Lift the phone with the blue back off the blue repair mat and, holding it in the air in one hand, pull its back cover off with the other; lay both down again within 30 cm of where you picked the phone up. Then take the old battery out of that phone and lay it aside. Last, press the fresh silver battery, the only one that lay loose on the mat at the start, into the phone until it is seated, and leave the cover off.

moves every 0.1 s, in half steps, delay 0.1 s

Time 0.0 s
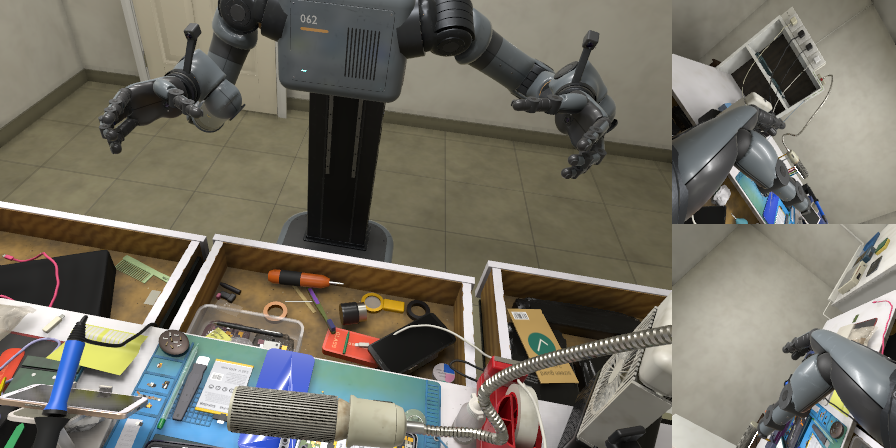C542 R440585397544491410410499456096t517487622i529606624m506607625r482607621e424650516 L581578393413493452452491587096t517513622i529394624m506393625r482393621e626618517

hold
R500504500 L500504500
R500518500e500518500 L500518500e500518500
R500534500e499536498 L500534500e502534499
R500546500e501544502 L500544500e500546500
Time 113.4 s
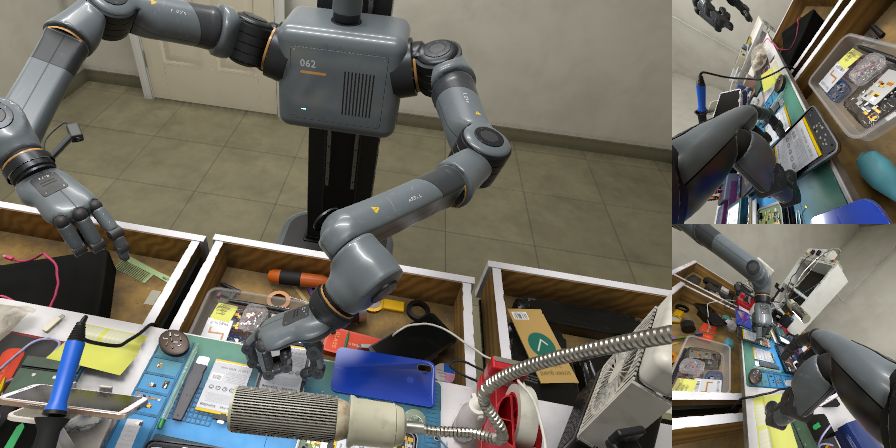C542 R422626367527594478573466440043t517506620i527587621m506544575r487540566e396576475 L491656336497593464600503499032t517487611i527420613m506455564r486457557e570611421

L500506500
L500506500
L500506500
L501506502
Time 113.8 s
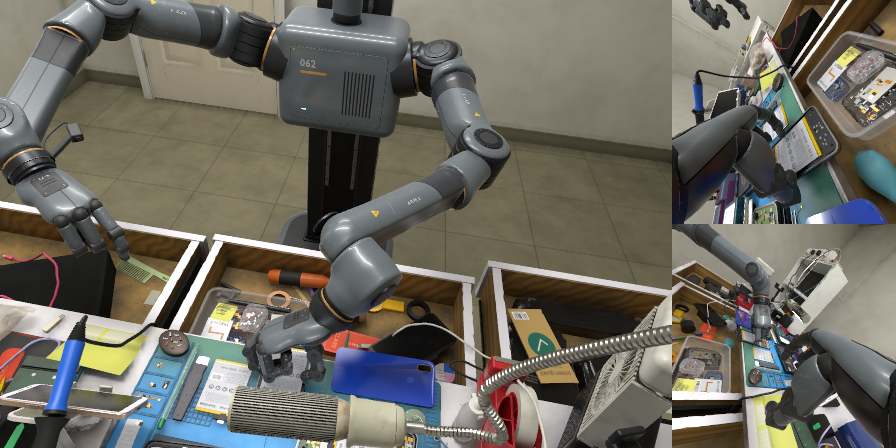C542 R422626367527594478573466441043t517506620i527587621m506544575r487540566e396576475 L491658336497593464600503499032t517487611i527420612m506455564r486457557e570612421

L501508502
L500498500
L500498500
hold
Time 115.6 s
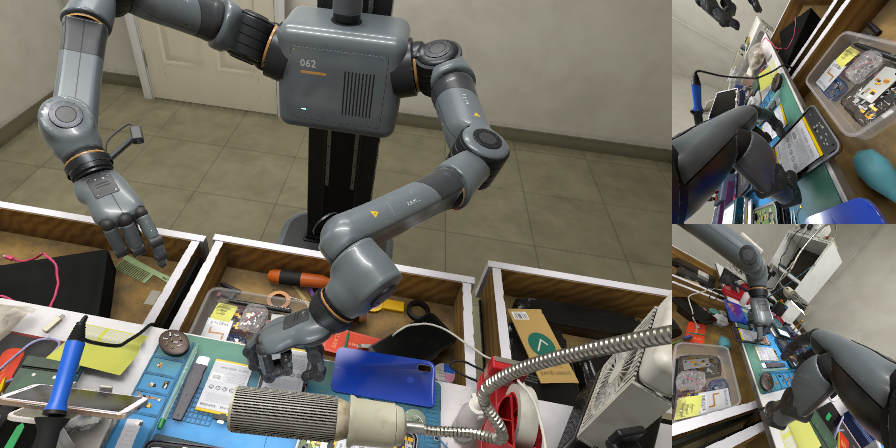C542 R436631371520595476558469425043t517506620i527587621m506544575r487540566e397566483 L491658336497593464600503498033t517488612i527420613m506455564r486457557e569612421

R577530526507536505500
R584528525505536503500 L501496502m500500501
R584530525505536503500 L501490502t501501500m500501505r500502504
R580532526505536503500e536474472 L500482500m500500506r500502506
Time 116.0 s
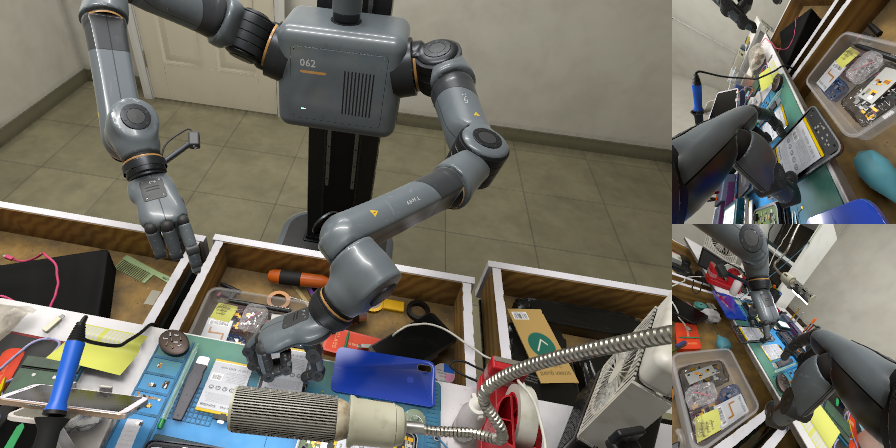C542 R450637376513596476540473412043t517506620i527587621m506544575r487540566e400562483 L491657336497593464600503498034t517488613i527419614m506455564r486457557e569612421

R576538528505536503500e524498464 L500478503493500501500m500500506r500502507
R571550529508534504500e520520449 L501480510486502502500m500500506r500501506
R562558521505528503500e513540441 L502484512484504503500m500501505
R550568515503520503500e508556441 L502488509487504503500
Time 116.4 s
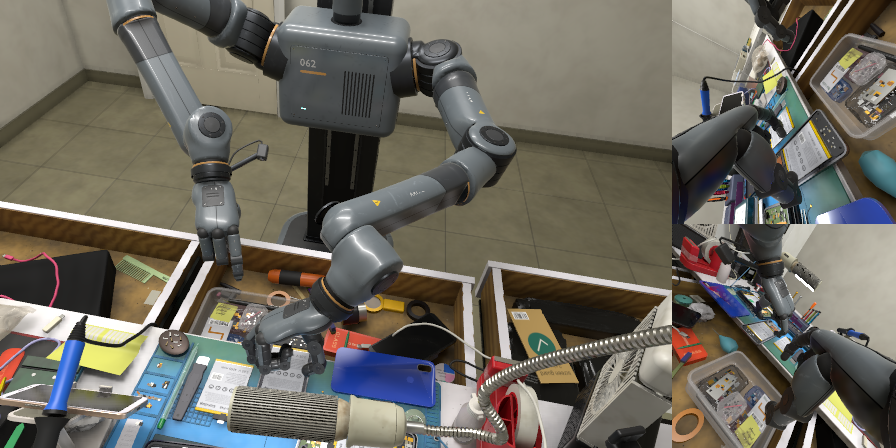C542 R468647383504598478513478403043t517506620i527587621m506544575r487540566e407562471 L491653337496591458600503497035t517489613i527419614m506456572r487460565e575611422

R532572510501512502500e499568449 L500492506491502502500r500500501
R518570506501506502500e495566460
R510568502e501556467
R508566501500502500500e507546471
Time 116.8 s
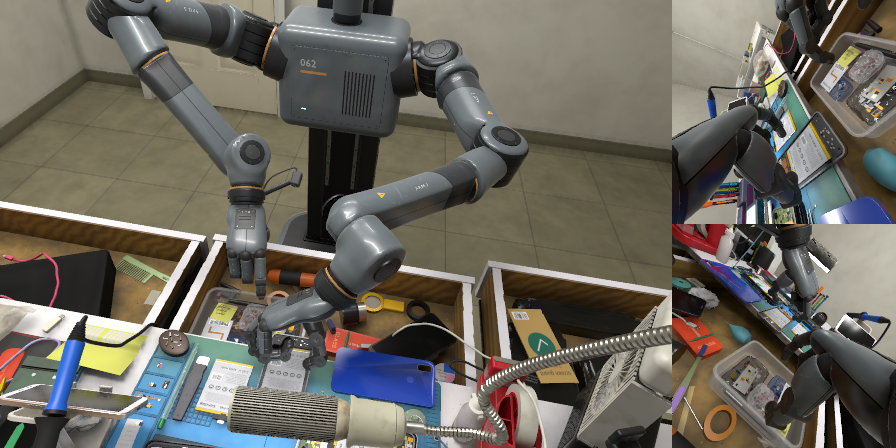C542 R474662385501598480505480402043t517506620i527587621m506544575r487540566e407576462 L491651338494588453600504496034t517489613i527419614m506457574r487460566e578611423

R507564502e506544474
R506560500e505542478
R501540492e507528484
R498516479
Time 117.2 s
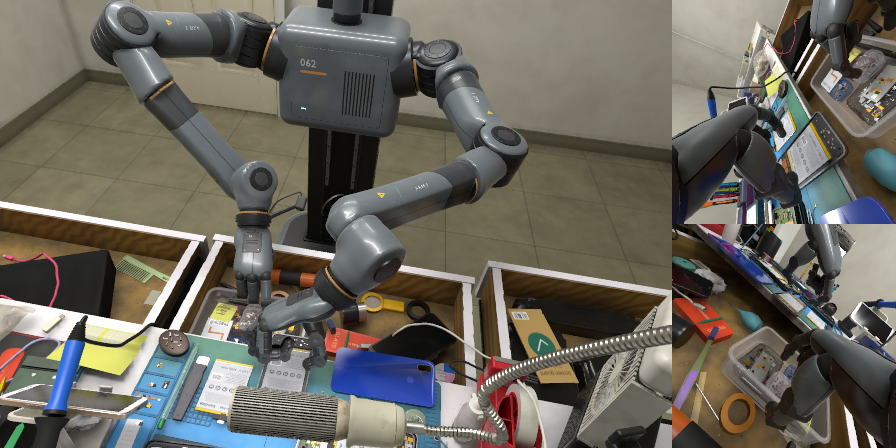C542 R476674385501598480504480402043t517506620i527587621m506544575r487540566e409583457 L491651338494588453600504496034t517489613i527419614m506457574r487460566e578611423

R496502474
R496498474
R495498473
R495500473
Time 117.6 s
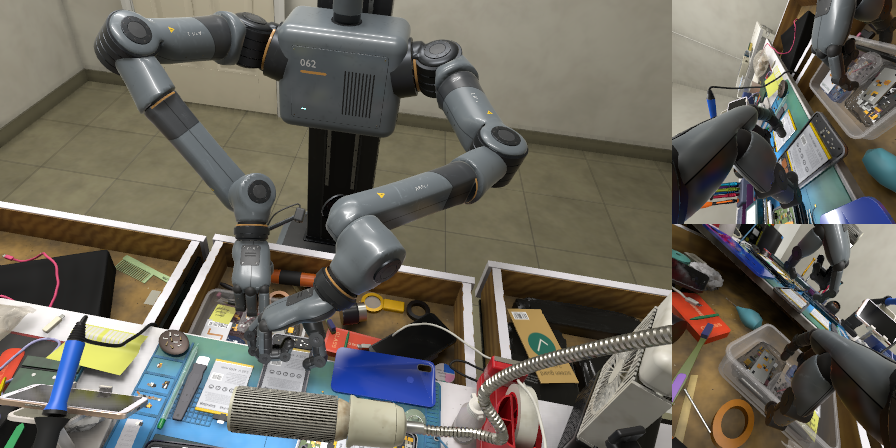C542 R475676380501598480504480402044t517505620i527587621m506544575r487540566e410585456 L491651338494588453600504496034t517489613i527419614m506457574r487460566e578611423

R495500473t499500500
R494498474
R495498475e506500495
R496500477e512496492
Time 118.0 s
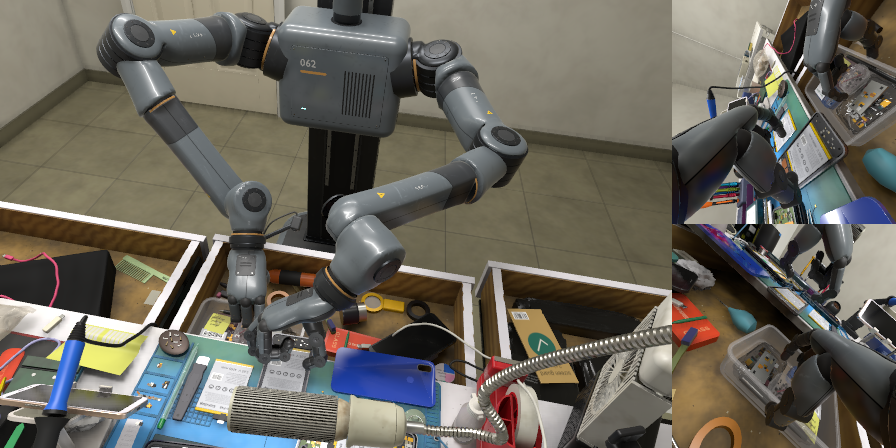C542 R474676373501598480504480402044t517505620i527587621m506544575r487540566e412586454 L491651338494588453600504496034t517489613i527419614m506457574r487460566e578611423

R498500486
hold
R499498498
hold
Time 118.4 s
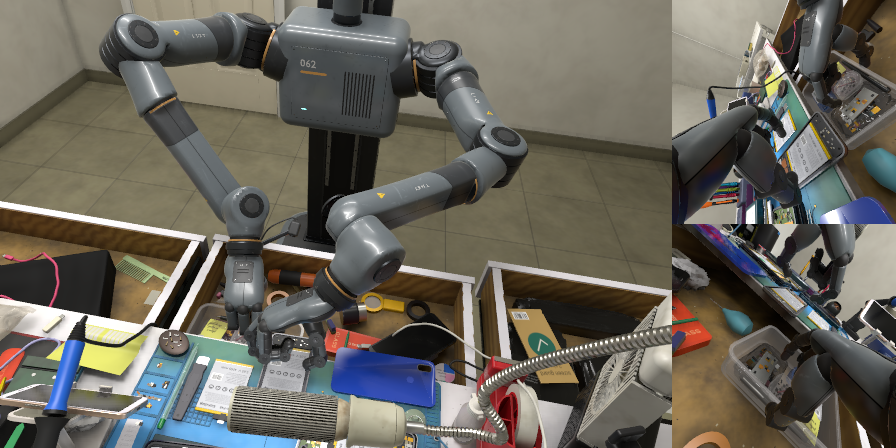C542 R474676371501598480505480402044t517505620i527587621m506544575r487540566e413585453 L491651338494588453600504496034t517489613i527419614m506457574r487460566e578611422

Rt500501499
R500500500
hold
R500492506 L500500500
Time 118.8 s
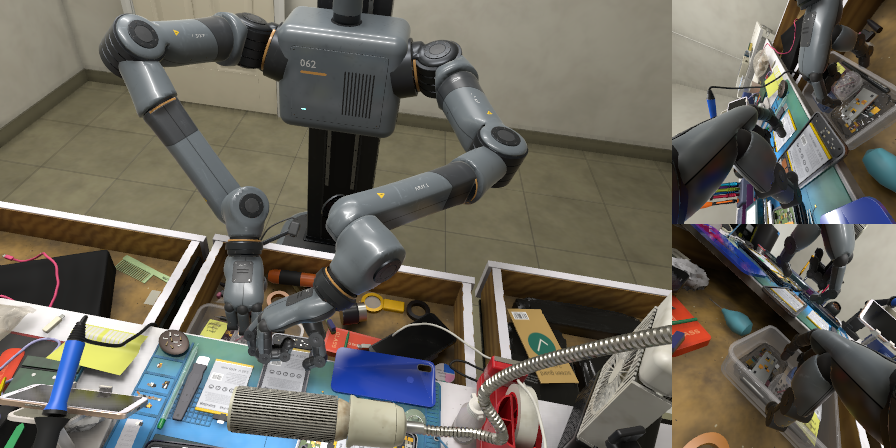C542 R474676371501598479504479402044t517505619i527587621m506544575r487540566e413585453 L491651338494588453600504496034t517489613i527419614m506457574r487460566e578611422

R500476516500496500500
R495452522499490498500t500500501
R484424519499482498500
R473406512499474498500e468436558
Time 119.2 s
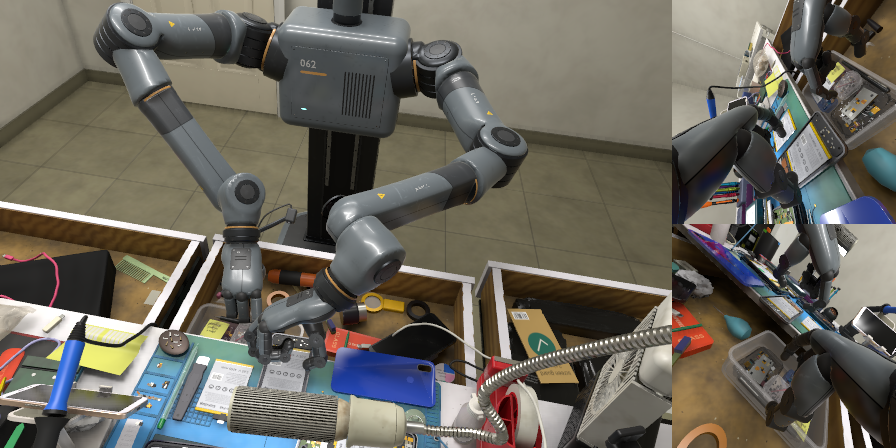C542 R472666374503598479511479403044t517505620i527587621m506544575r487540566e408579459 L491652338494588453600504496034t517489613i527419614m506457574r487460566e577611423

R468400506499470498500
R467410499495468497500e470462560
R470432483489466493500e467496544
R472456466487468490500e471524522
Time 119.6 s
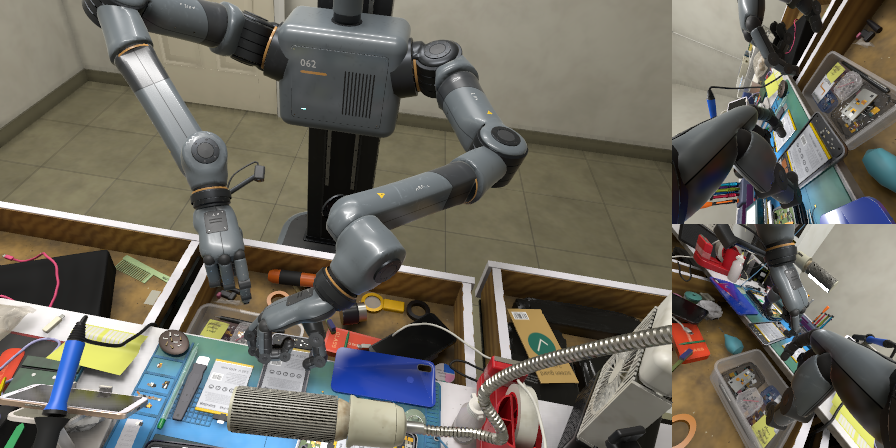C542 R466649374509597477531475408044t517505620i527587621m506544575r487540566e403570469 L491651338494588453600504496034t517489613i527419614m506457574r487460566e577611422

R475480455484470487500
R477494448481470487500
R476500447480472486500
R476500450480472486500
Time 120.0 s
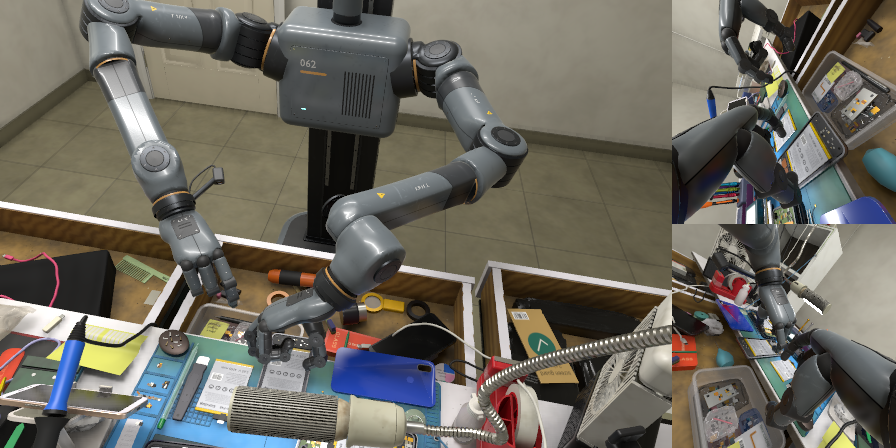C542 R461645362525591468550460423044t517505620i527587621m506544575r487540566e397584471 L491651338494588453600504496034t517489613i527419614m506457574r487460566e578611423

R476502450480472486500
R479502447480472486500e511580467
R480502449480474486500e520568465
R482502457483478486500
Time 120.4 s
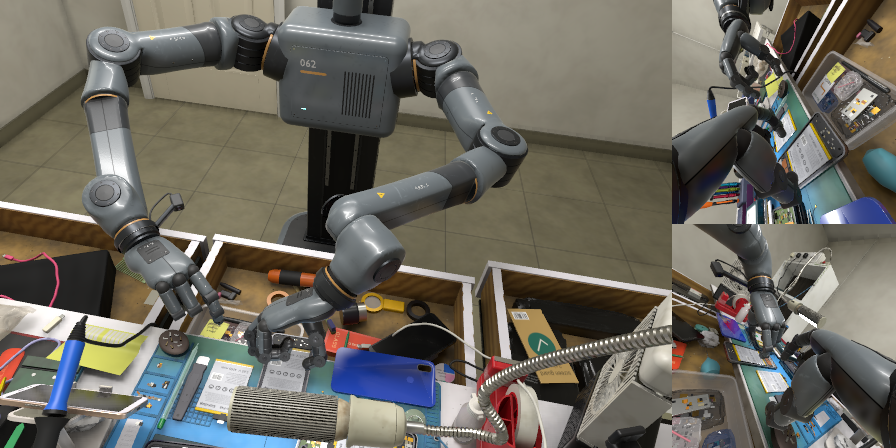C542 R457645351541583463560445442044t517505620i527587621m506544575r487540566e399599464 L491652338494588453600504496034t517489613i527419614m506457574r487460566e578612422

R488498468487484490500
R494500481490490495500
hold
hold
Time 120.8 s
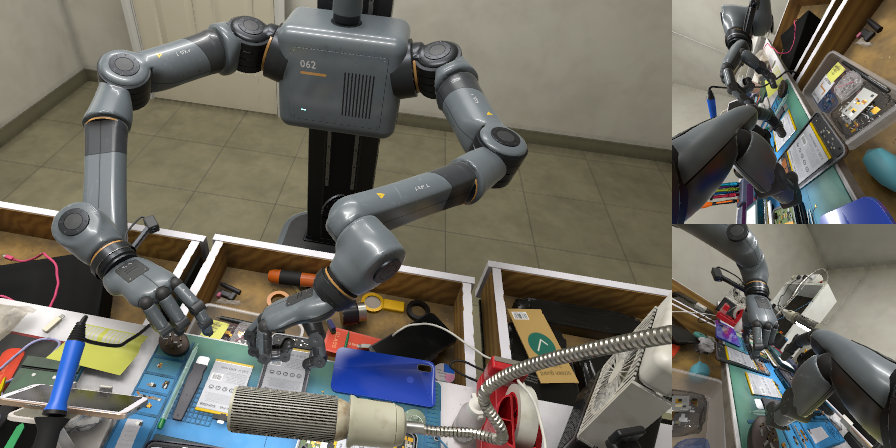C542 R456645346549578461562438452044t517505620i527587621m506544575r487540566e403605459 L491651338494588453600504496034t517489613i527419614m506457574r487460566e577612422

hold
hold
Rt513506502i501508500m500500505r500500501
Rt540527498i502519498m500508528r500498513
Rt554552484i504537490m500548549r499522544
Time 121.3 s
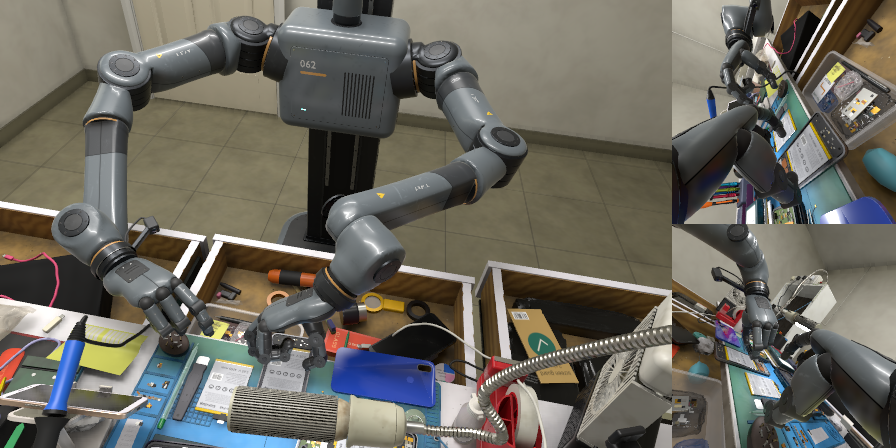C542 R456644346548578461562438452041t532512622i528595621m506544584r487539570e403605459 L491651338494588453600504496034t517489613i527419614m506457574r487460566e577612422

Rt542571465i505547476m500593532r495571548
Rt504574456m500595502r491600517
Rt487550468m500561481r492584486
Rt488521486m500521485
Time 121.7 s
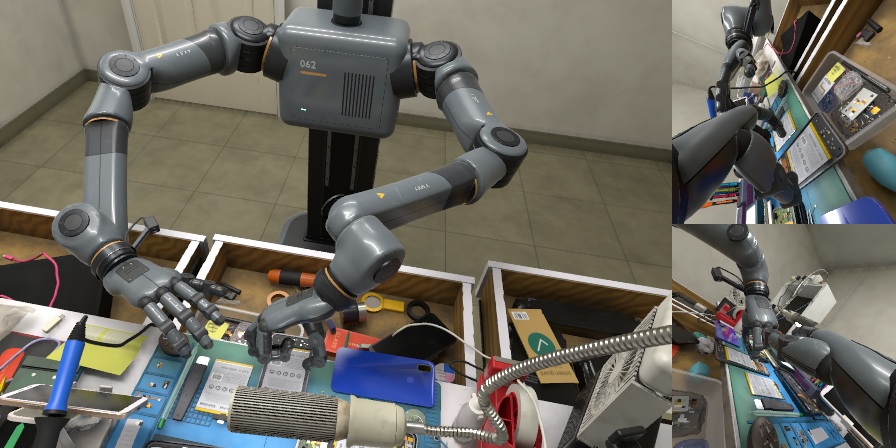C542 R456644346548578461562438452031t569595579i533641598m506643611r479632608e403604459 L491651338494588453600504496034t517489613i527419614m506457574r487460566e577612422

Rt493504499i500498503m500498501r499509492
Rt494494509i499490510m500454519r502481514
Rt487487515i497476519m500406500r507426518
Rt479482516i497475518m500404460r509399481
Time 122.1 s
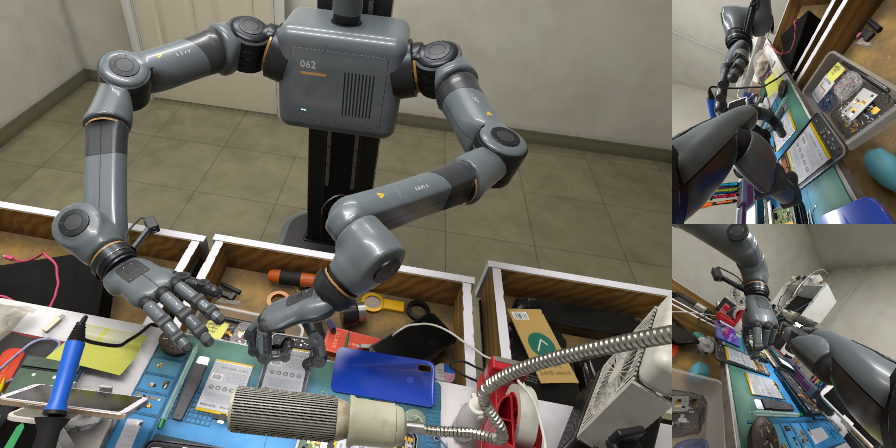C542 R456644346548578461562438452005t558593584i532631608m506599626r481616616e403604459 L491651338494588453600504496034t517489613i527419614m506457574r487460566e577612422

Rt479485510i498483510m500441443r506421446
Rt485492503i499490505m500483459r502465447
Rt493495501i499494503
Rt497497502m500500493r500500494
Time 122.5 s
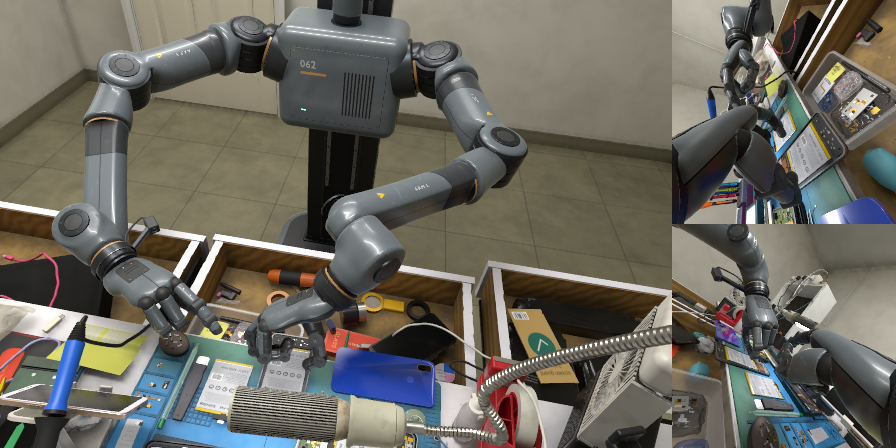C542 R456644346548578461562438452000t538580594i530613619m506540571r487537566e403604459 L491651338494588453600504496034t517489613i527419614m506457574r487460566e577612422

R500500497t498498501i500498501m500501495r500501495
R511508488t499499501
R525516476t499500499
R543528461503500500500
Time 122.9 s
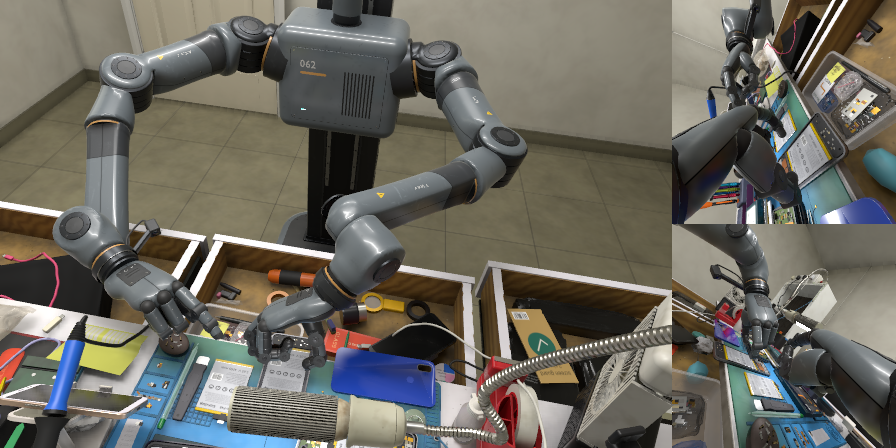C542 R458646344549578461562438452000t535577595i530610621m506541565r487537559e406606457 L491651338494588453600504496034t517489613i527419614m506457574r487460566e577612422

R554536449
R554540452
R543540461
R531532471
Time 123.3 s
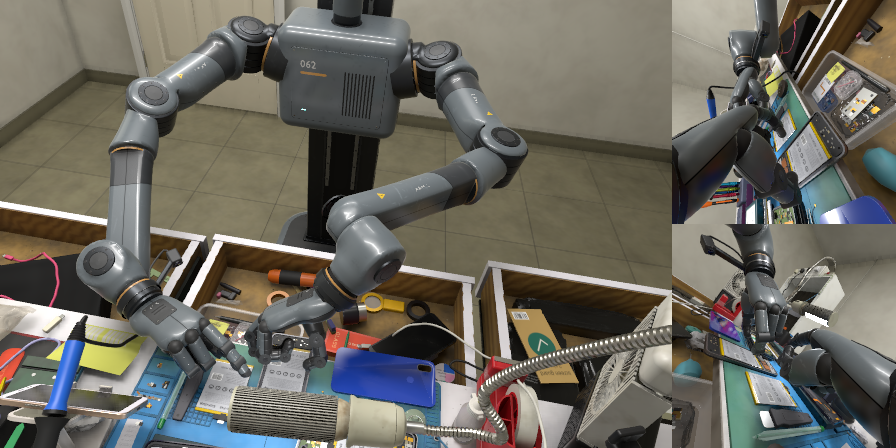C542 R469654334549579463562439451000t535577594i530610621m506541565r487537559e421614447 L491652338494588453600504496034t517489613i527419614m506457574r487460566e578612423

R522528479
R511516488
hold
hold
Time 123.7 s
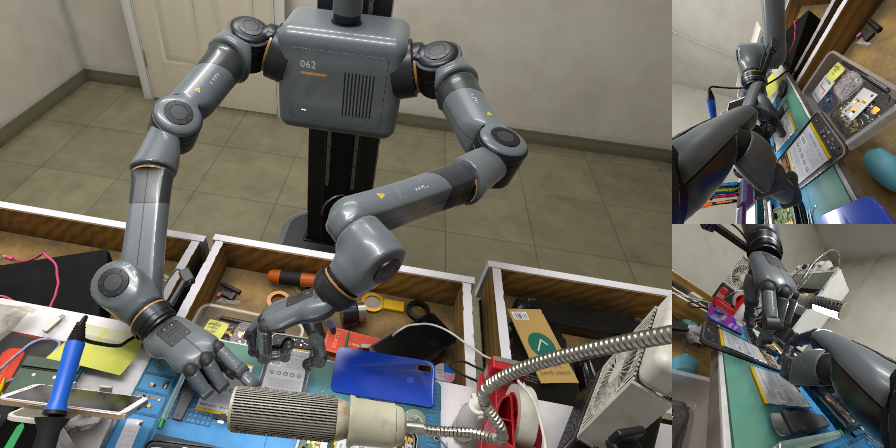C542 R472658331548579462562439451000t535577594i530610621m506541565r487537559e428618444 L491652338494588453600504496034t517489613i527419614m506457574r487460566e577612422

hold
R501496502504502505500 L502512496500496503500
R503494503509506511500 L504522492501494504500
R504490505513508515500 L503524495
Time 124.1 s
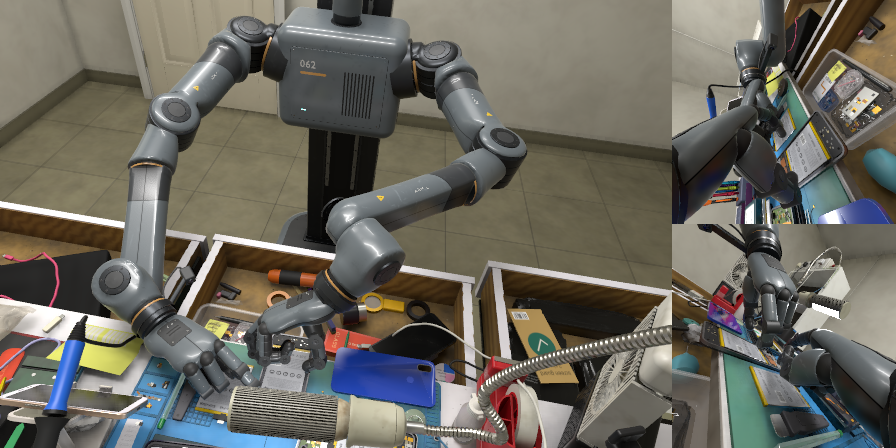C542 R472658331545582464563443448000t535577594i530610621m506541565r487537559e426615445 L491654337494588454600506498034t517489613i527419614m506457574r487460566e577613423

R505490509518508519500 L500518497
R505488509521508522500 L500510500
R504488507522508523500
R504488507521508522500
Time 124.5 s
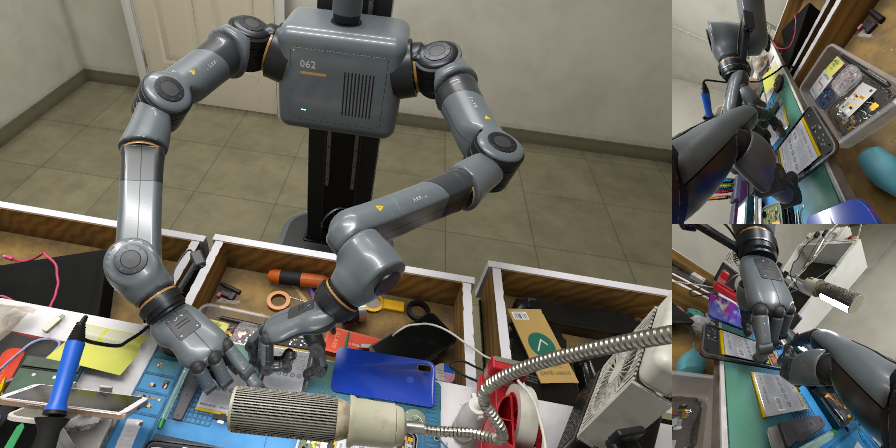C542 R472656333529592474567461436000t535577594i530610621m506541565r487537559e426603444 L491656337494588454600506498034t517489613i527419614m506457574r487460566e577614423

R504490507517508520500
R502502506513506515500
R501514504508504509500
R500522500504502505500
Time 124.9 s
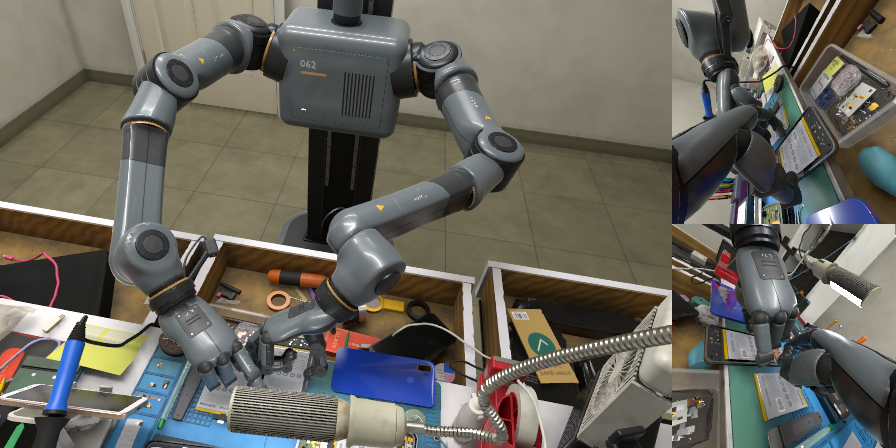C542 R472656334518597481567474430000t535577594i530610621m506541565r487537559e429597443 L491656337494588454600506498034t517489613i527419614m506457574r487460566e577614423

R500524500
R501516502
hold
hold
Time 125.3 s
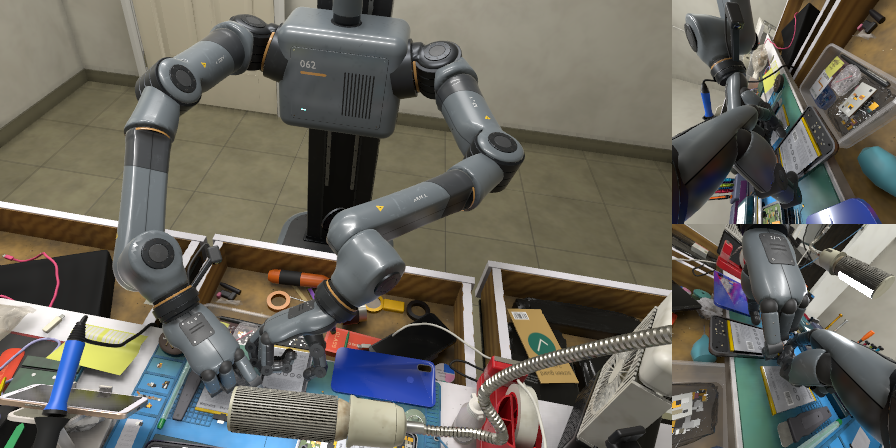C542 R472660335517597482567476430000t535577594i530610621m506541565r487537559e430599442 L491656337494588454600506498034t517489613i527419614m506457574r487460566e577614423

hold
R500502500
R500508500
R500512500
R500514500
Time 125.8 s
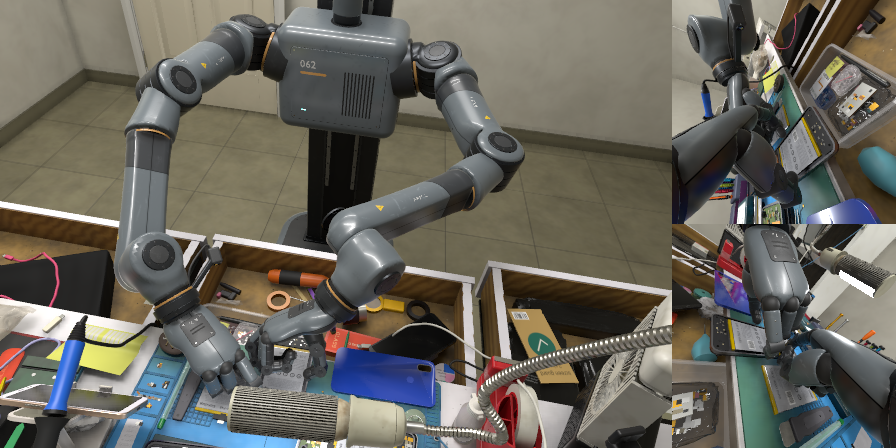C542 R472661335517597482567475430000t535577594i530611620m506541565r487537559e430600442 L491656337494588454600506498034t517489613i527419614m506457574r487460566e577614423

R498516501
R498516501
R500516500i500497501
R502516499
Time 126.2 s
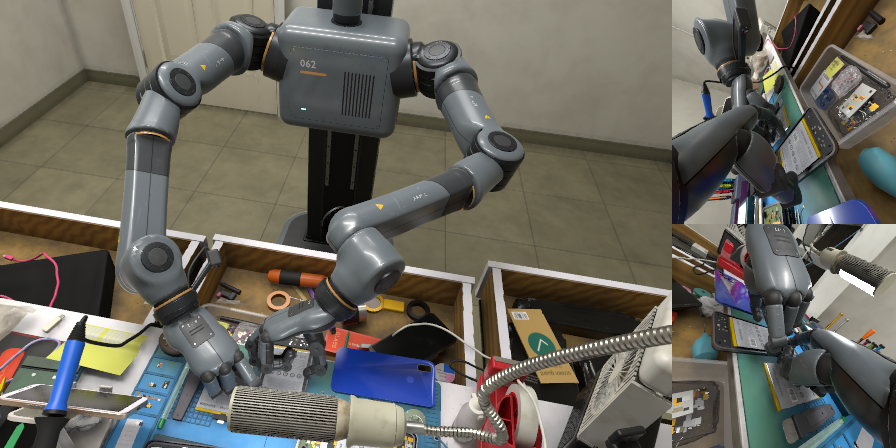C542 R472662335518597481566474430000t535577594i530613619m506541565r487537559e429601442 L491656337494588453600506498034t517489613i527419614m506457574r487460566e577614423

R502518499i499495502
R500518500
R500520500i499494502
hold
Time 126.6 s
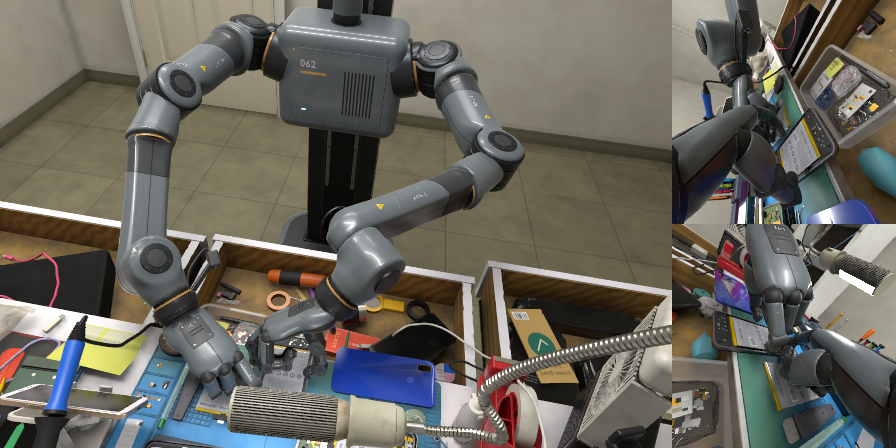C542 R472662334519596481566473430000t535577594i530613619m506541565r487537559e429602442 L491656337494588453600506498034t517489613i527419614m506457574r487460566e577614423

R501520502i499493503
Ri499494503
hold
Ri499492503
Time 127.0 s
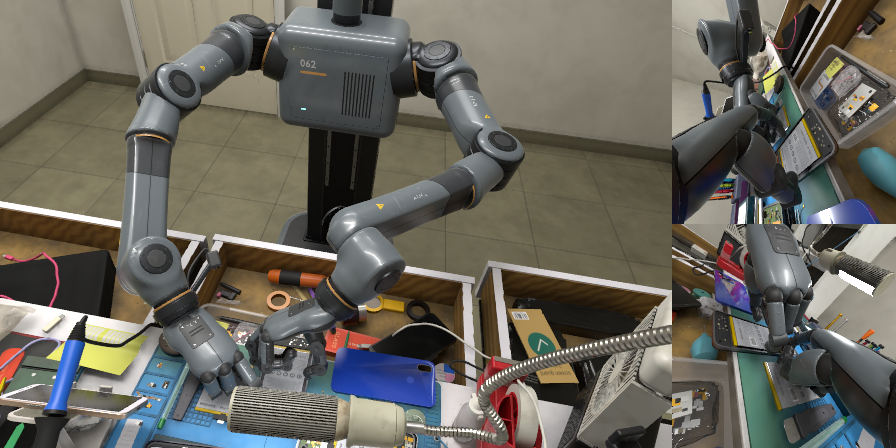C542 R472662335519596480566473430000t535577594i530613619m506541565r487537559e429602442 L491656337494588453600506498034t517489613i527419614m506457574r487460566e577614423

Ri499491503
R500522500i499490504
L499506498
Ri499490504 L499508498
L499512496
